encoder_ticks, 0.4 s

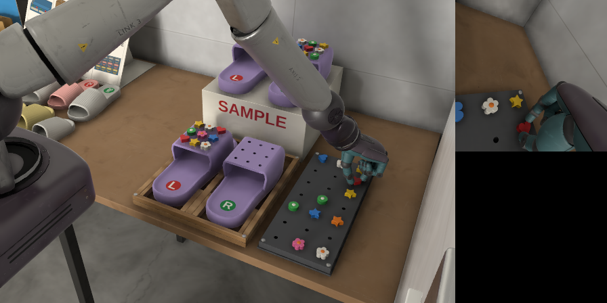R joints 34 68 -7 74 -2 -1 13, 583 -408 15, 2 -3 -100, 72 -70 4, 7, tips 15 30 124, 16 61 126, 7 43 71, -10 41 62, -21 40 57. Torso joints 748. Base. Camera -233 -516 656, 71 37 -59, 46 -89 0
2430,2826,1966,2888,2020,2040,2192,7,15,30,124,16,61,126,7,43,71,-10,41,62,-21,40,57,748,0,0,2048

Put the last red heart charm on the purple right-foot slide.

2431,2819,1966,2892,2019,2042,2191,0,15,35,123,17,57,124,7,43,69,-10,41,61,-22,40,56,748,0,0,2048
